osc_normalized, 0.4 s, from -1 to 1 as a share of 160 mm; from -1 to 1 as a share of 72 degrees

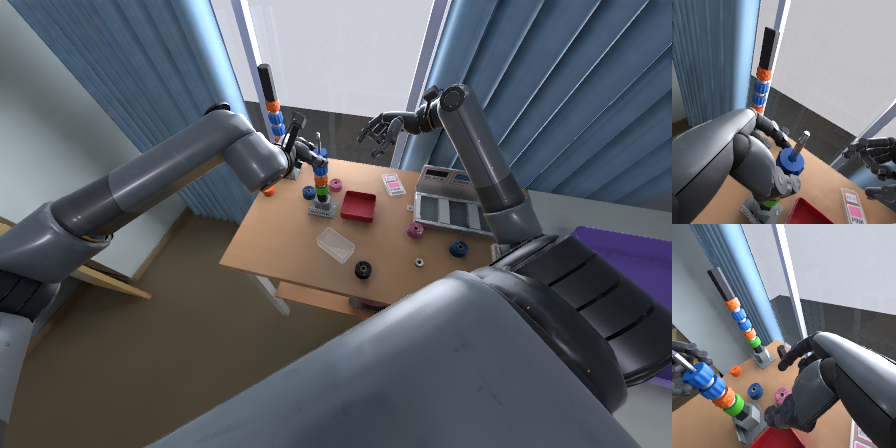R 530 -351 192, -1 78 -63, 99 -7 -11, 33, tips 17 12 123, 27 80 125, 6 44 75, -13 40 66. L 531 -195 215, 5 -78 -63, -98 -14 11, 20, tips 17 -21 124, 26 -71 125, 6 -45 63, -14 -43 56. Base. Head -27 56. Camera 113 -33 579, 50 -26 -83, -46 -89 0

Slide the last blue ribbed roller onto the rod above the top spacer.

[0.000, 0.000, 0.000, 0.000, 0.000, 0.000, 0.32, 0.000, 0.000, 0.000, 0.000, 0.000, 0.000, 0.000, 0.000, 0.000, 0.000, 0.000, 0.000, 0.000, 0.000, 0.000, 0.000, 0.000, 0.000, 0.48, -0.008, 0.041, 0.001, 0.001, -0.043, 0.002, 0.000, 0.000, 0.000, 0.000, 0.000, 0.000, 0.000, 0.000, 0.000, 0.000, 0.000]
